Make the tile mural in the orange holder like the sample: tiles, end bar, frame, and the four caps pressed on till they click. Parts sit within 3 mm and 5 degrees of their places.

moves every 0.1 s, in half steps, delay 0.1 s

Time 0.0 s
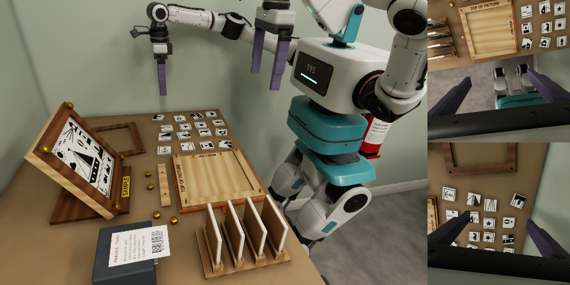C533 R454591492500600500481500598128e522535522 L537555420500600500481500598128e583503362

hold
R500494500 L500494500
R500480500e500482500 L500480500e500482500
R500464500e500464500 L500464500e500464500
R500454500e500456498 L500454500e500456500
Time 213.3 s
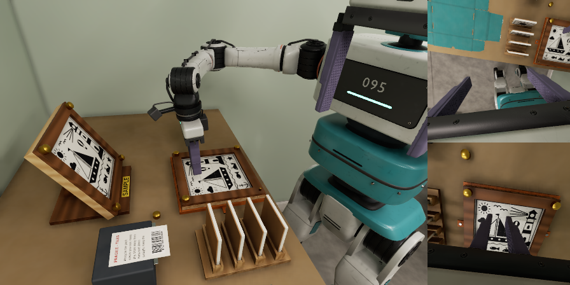C533 R489616394510599503479499598030e503551466 L552542327500600500451500587128e614489287

R430502421498500509500e480494414
R430510421498500509500
R431522423496500509500
R440534435496500509500
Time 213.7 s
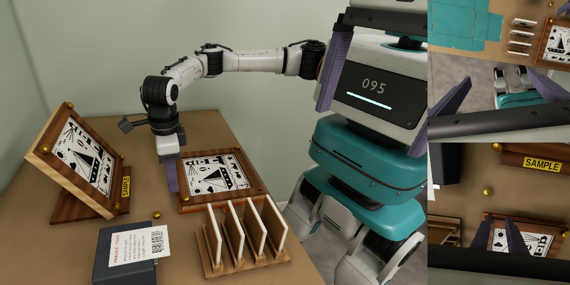C533 R474617376505600502479499598030e499551447 L552542327500600500451500587128e614489287

R454540450498500509500
R469534467498500507500
hold
hold
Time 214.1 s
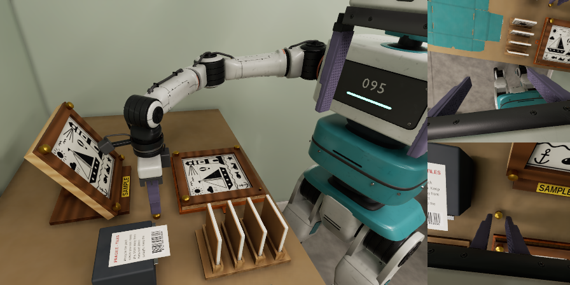C533 R466624366501600501479500598030e499554433 L552542327500600500451500587128e614489287

hold
hold
hold
R500518500
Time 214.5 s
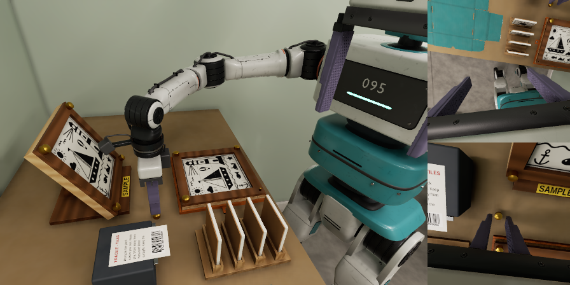C533 R466624366500600500479500598030e499554434 L552542327500600500451500587128e614489287

R502534500
R502536500500498502500
R500528500
R500518500
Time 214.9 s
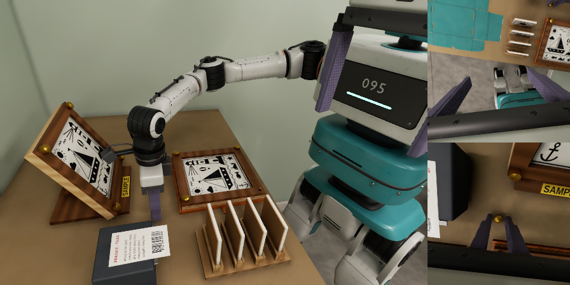C533 R466630366500600500478499598030e500557433 L552542327500600500451500587128e614489287

R500508500
hold
hold
R500500500500500500470
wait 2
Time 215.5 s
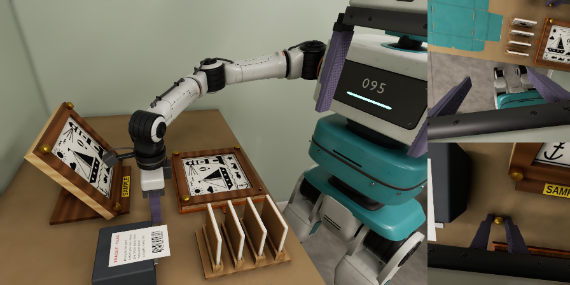C533 R466632366499600500478500598030e500558433 L552542327500600500451500587128e614489287

hold
hold
hold
R500492500
R500474500
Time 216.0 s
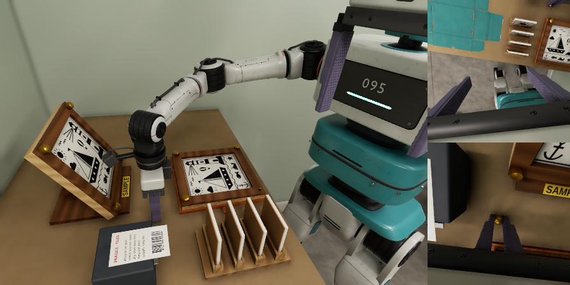C533 R466632366499600500478499598019e500558433 L552542327500600500451500587128e614489287

R516458504e496474516
R544450512
R568448518500500498500
R582446523
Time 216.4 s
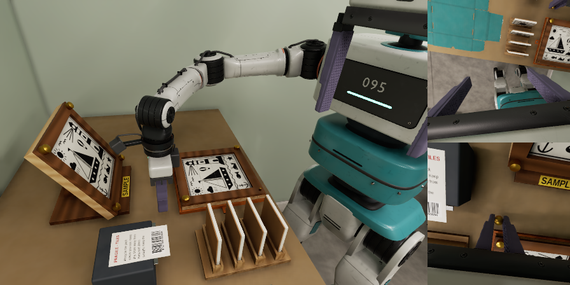C533 R472623368499600500478500598019e499554437 L552542327500600500451500587128e614489287

R591456524
R600476526
R604492527e504496538
R606500527
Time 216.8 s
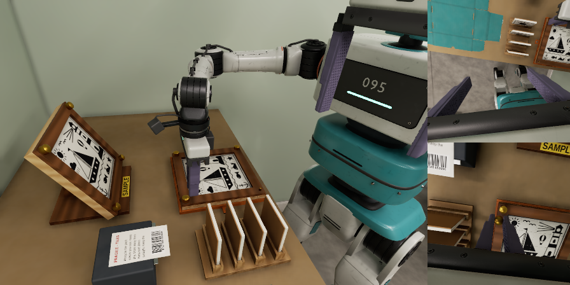C533 R493615373499600500478500598019e499552448 L552542327500600500451500587128e614489287

R606500527
R606502527
R606502527
R606504527
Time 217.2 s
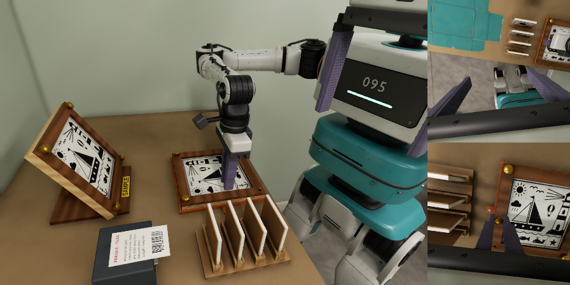C533 R515615380499600500478500598019e500552453 L552542327500600500451500587128e614489287

R595510525e500506492
R575520520e499508490
R550520512
hold
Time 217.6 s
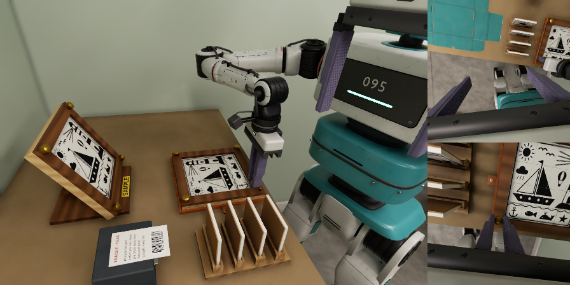C533 R534618385500600500478500598019e500554452 L552542327500600500451500587128e614488287

R504502501
R500500500500502500500
hold
hold
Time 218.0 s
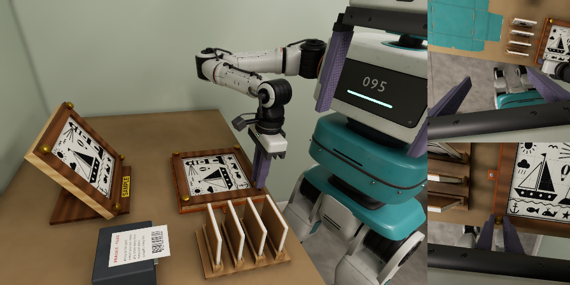C533 R535619385500600500479500598019e500555451 L552542327500600500451500587128e614488287

R511512503
R520524505
R513520503
R504512501
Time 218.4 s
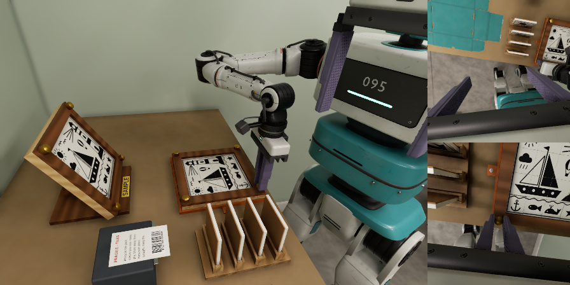C533 R538622386500600500479500598019e500556451 L552542327500600500451500587128e614488287

R500510500
R500508500
R500504500
R500502500
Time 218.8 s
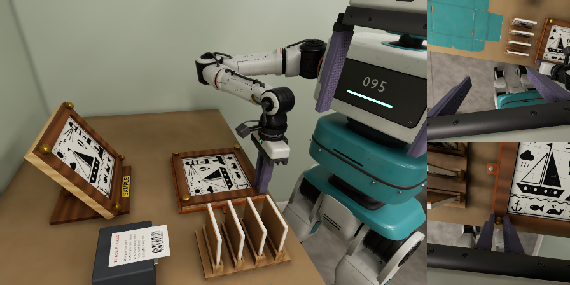C533 R538624386500600500479500598019e500558451 L552542327500600500451500587128e614488287

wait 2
R500502500
R500502500500500500510
R500502500500500500508
hold
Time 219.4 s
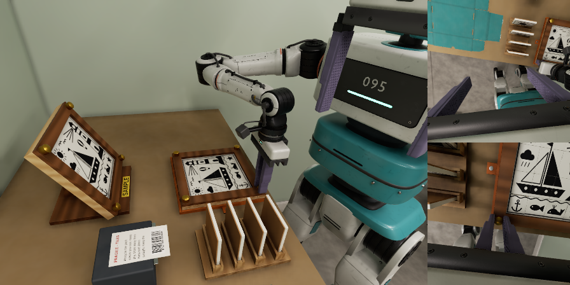C533 R538624386500600500479500598019e500558451 L552542327500600500451500587128e614488287

hold
hold
hold
R500496500
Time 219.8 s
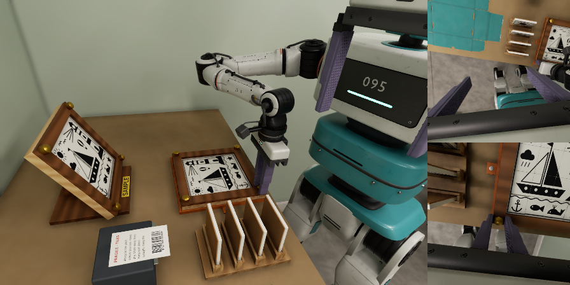C533 R538625386500600500479500598027e500558451 L552542327500600500451500587128e614488287

R500482500
R500470500
R502478500
R500492500
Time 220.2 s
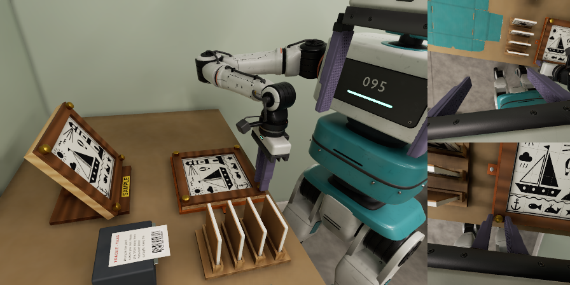C533 R538620386500600500479500598027e500557451 L552542327500600500451500587128e614488287

hold
R500500500500500500473
hold
hold
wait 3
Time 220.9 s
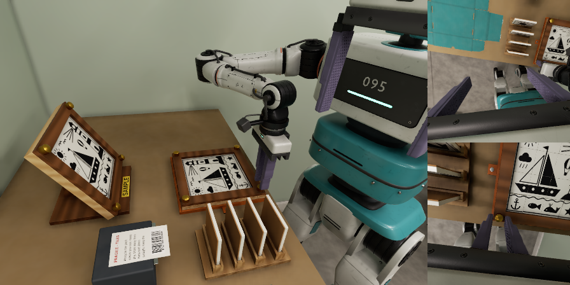C533 R538620386500600500479500598027e500556450 L552542327500600500451500587128e614488287

hold
hold
R500502500
R500506500
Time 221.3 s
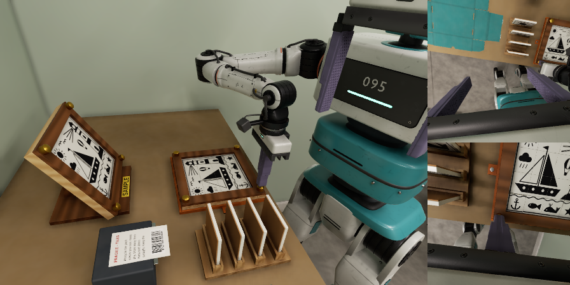C533 R538620386500600500479500598000e500556450 L552542327500600500451500587128e614488287

R500512500
R500518500
R500520500
R498526500
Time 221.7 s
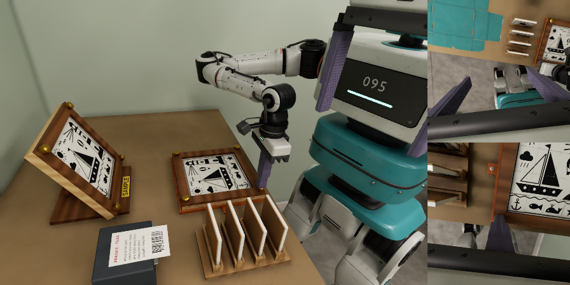C533 R538622386500600500479500598000e500557450 L552541327500600500451500587128e614488287

R498534500
hold
hold
R498508500
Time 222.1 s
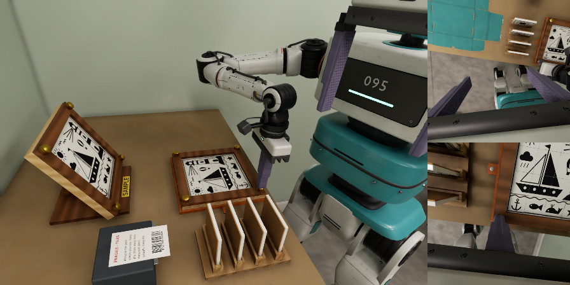C533 R538622386499600500479500598000e500557451 L552542328499600500451500587128e614488287

R498486500501500498530
R498482500
hold
hold
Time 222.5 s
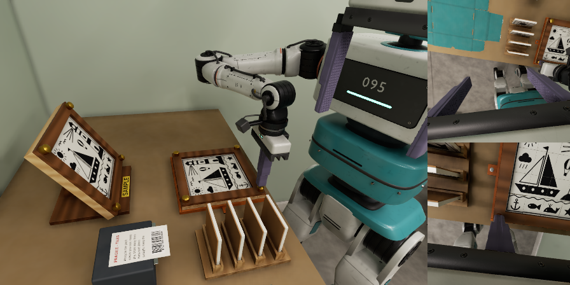C533 R538620386500600500479500598000e500556450 L552542327500600500451500587128e614489287

hold
R500500500
hold
hold
hold
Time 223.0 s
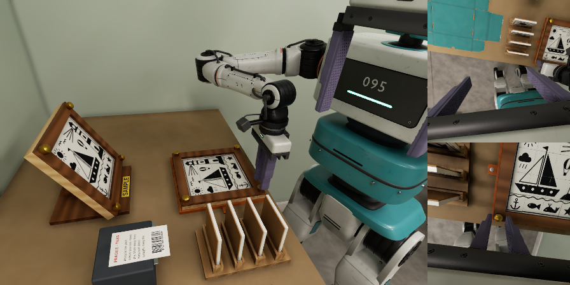C533 R538620386500600500479500598030e500556450 L552542327500600500451500587128e614488287

hold
R500506500
R500518500
R500528500
R500522500
R500512500
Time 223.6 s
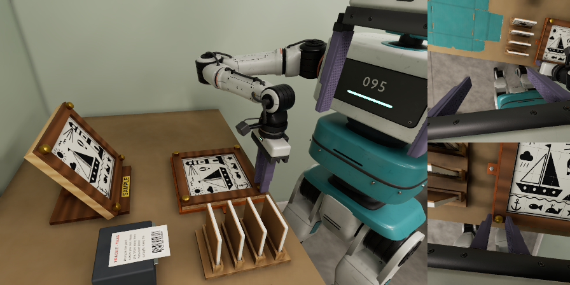C533 R538623386500600500479500598030e500558451 L552542327500600500451500587128e614488287

R500506500
hold
hold
R500500500500500500470
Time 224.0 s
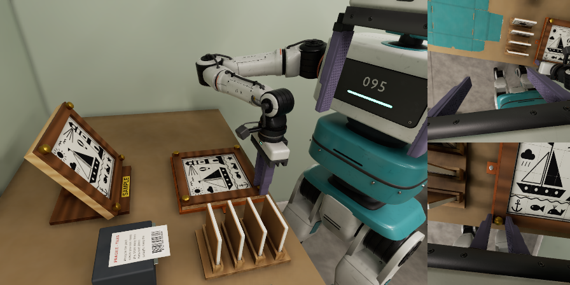C533 R538625386500600500479500598030e501559451 L552542327500600500451500587128e614488287

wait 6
R500502500
R500500500
R500498500
hold
hold
R500496500500500500511
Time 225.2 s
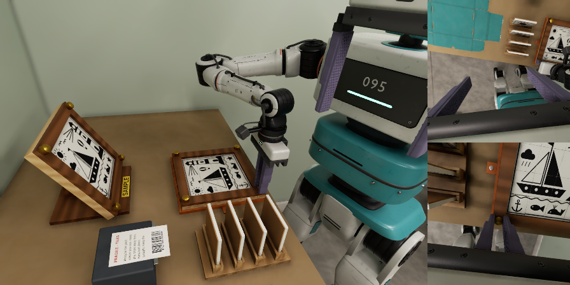C533 R538625386500600500479500598019e500559451 L552542327500600500451500587128e614488287

hold
hold
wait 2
R500500500
R500492500e498488499
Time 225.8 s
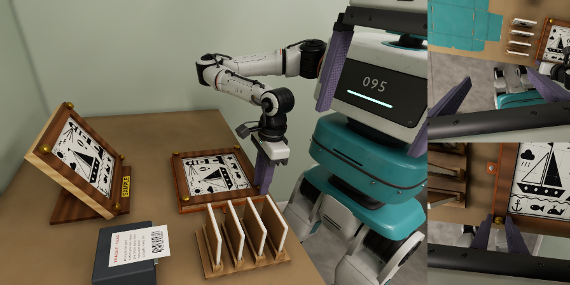C533 R538624386500600500479500598030e500559451 L552542327500600500451500587128e614488287

R500476500
R489464507500508500540
R470460522500522500540
R453456535500532500540
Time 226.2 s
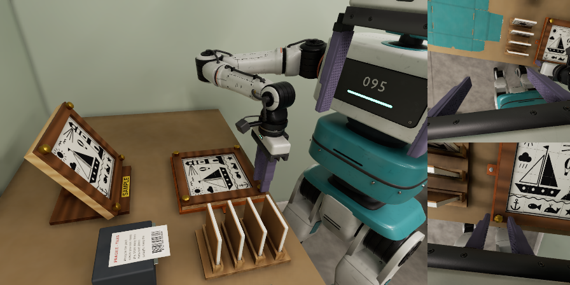C533 R537620386500600500481500598050e500555451 L552542327500600500451500587128e614488287

R446452540500534500500
R447452544500534500500
R448450546500536502500
R449454550500536500500
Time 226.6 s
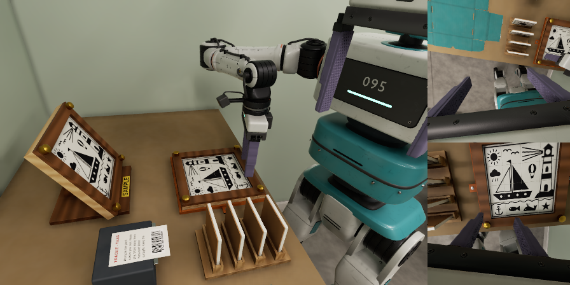C533 R526609395500600500506500600070e503550466 L552542327500600500451500587128e614488287

R448462554502534500500
R447474561502534500500
R448486565502534500500
R452496570500534502500
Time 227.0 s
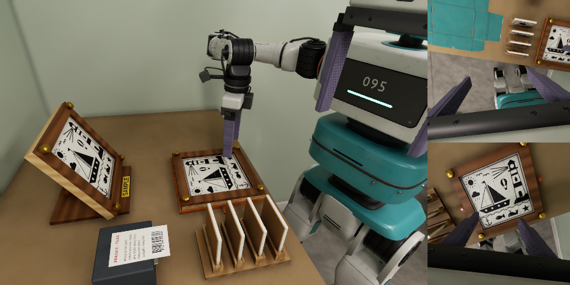C533 R515601407500600500532500595090e510546481 L552542327500600500451500587128e614488287

R455500573500534502500
R457500575500534500500
R461500576502534500500
R466502579502536501500
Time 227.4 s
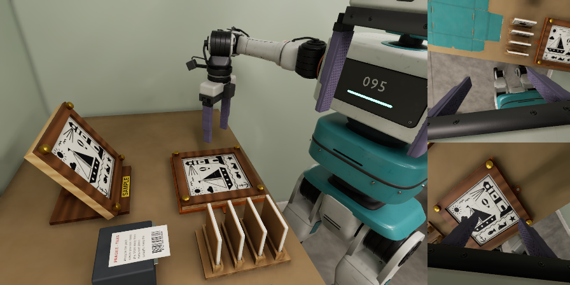C533 R505600422500600499556500583090e521545495 L552542327500600500451500587128e614488287

R471502580502536501500
R476500583500534500500
R480500583500534500500
R482502583502534501500
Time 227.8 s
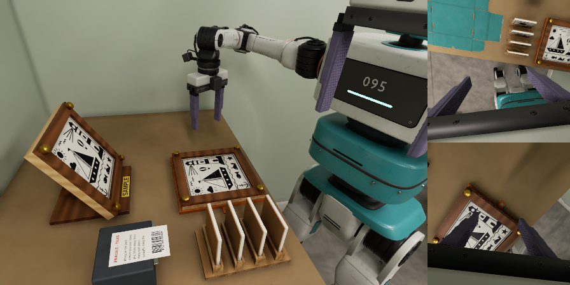C533 R498601440500600500576500565090e534544506 L552542327500600500451500587128e614488287

R486506582502534501500e555498531
R490510575500534500500e551502524
R495518561500534500500e542502518
R498516542502528500500
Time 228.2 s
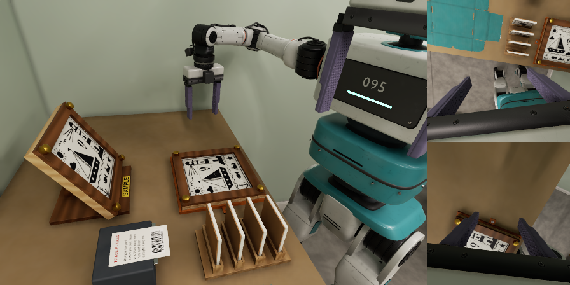C533 R495602458500600500590500543090e546543512 L552542327500600500451500587128e614489287

R498508517
hold
R500500500
hold
